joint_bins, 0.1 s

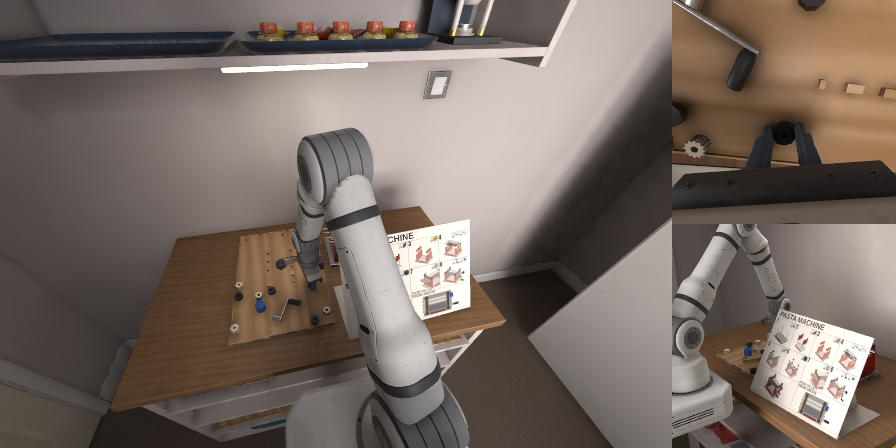R joints -16 38 118 0 24 -88, 504 130 886, 0 0 -100, 97 24 0, 25. Torso joints 569. Base. Camera 6 135 1608, 73 -14 -67, -18 -98 0

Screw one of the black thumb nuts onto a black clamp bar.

128 124 124 128 137 129 0 128 128 128 128
